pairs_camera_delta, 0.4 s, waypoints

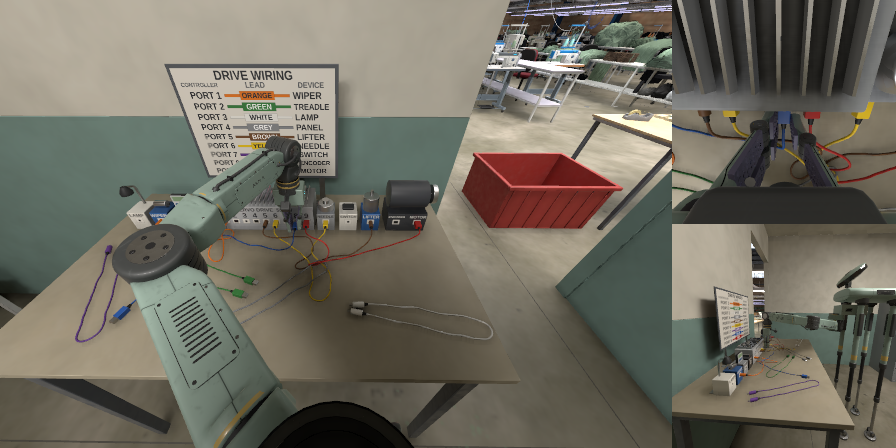R -133 1 759, 0 74 67, 100 0 0, 15. Base. Head 0 40. Camera 544, 0 -77 -64

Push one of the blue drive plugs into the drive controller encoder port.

position x=+0 y=-8 z=+9 rotation rx=+0.4 ry=+0.3 rz=+0.3 grip=-15 | base forward=+0 left=+0 turn_left=+0.0
